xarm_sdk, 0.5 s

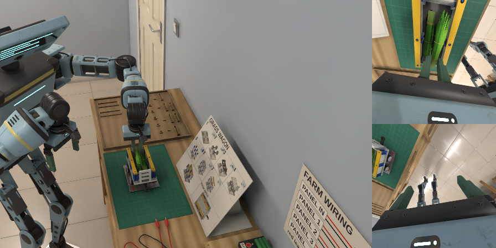R 458 -195 330, 0 0 -100, 0 -100 0, 110. L 527 155 138, -6 8 -99, -80 -60 0, 17. Base. Camera 1216 -944 1220, -32 74 -59, 91 42 5
right.set_servo_cartesian([458.3, -195.4, 330.1, -179.9, -0.1, -0.1])
right.set_gripper_position(850)
left.set_servo_cartesian([527.4, 154.9, 138.4, -179.9, 5.9, -53.1])
left.set_gripper_position(128)
base.move(0.0, 0.0, 0.0)

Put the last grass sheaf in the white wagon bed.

right.set_servo_cartesian([458.3, -195.6, 330.4, -179.9, -0.1, -0.1])
left.set_servo_cartesian([527.2, 154.9, 121.8, -179.9, 5.9, -53.1])
left.set_gripper_position(0)
